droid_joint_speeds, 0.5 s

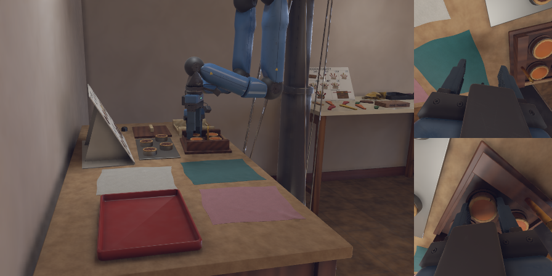R joints -38 -2 96 0 -93 83, 348 -4 41, 0 0 -100, -70 -71 0, 52. L joints 5 -8 119 0 -112 -28, 376 244 141, 0 0 -100, -38 -92 0, 64. Torso joints 802. Base. Camera 546 1728 460, -14 -96 -24, -99 14 1

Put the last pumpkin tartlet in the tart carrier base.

[0.00, 0.00, 0.00, 0.00, 0.00, 0.02, 0.32, 0.00, 0.00, 0.00, 0.00, 0.00, 0.00, 0.32, 0.000, 0.000, 0.000, 0.000]
